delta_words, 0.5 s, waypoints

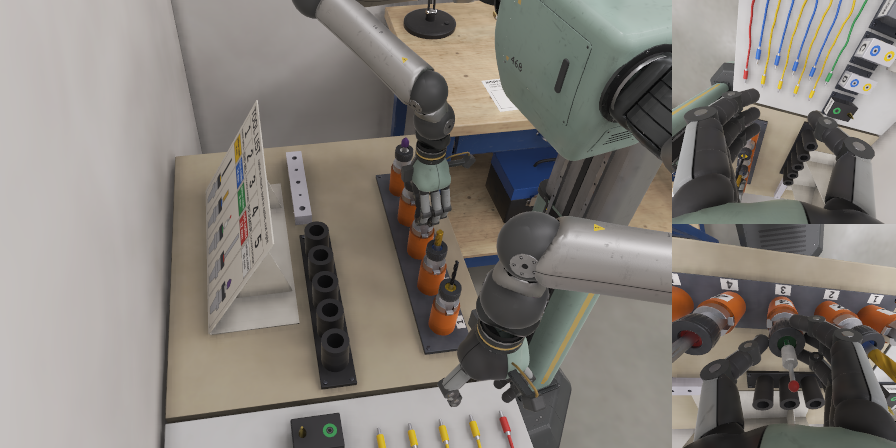R 196 951 896, 4 100 -6, 32 -7 -94, 40, tips 0 -27 144, 23 15 145, 0 31 147, -23 19 146. L 211 815 415, 0 100 0, -93 1 -36, 56, tips 0 38 145, 23 -36 146, 0 -36 147, -23 -36 146. Base. Camera 1951, 1 74 67, 100 -1 0

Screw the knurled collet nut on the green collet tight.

R left 8 up 46 near 5 tipaway 3 ccw 1 tipleft 1 open 20t500488501i500521501m500508499r500517501 L right 0 close 1t500500500i500499500m500500500r500500500 B500500500
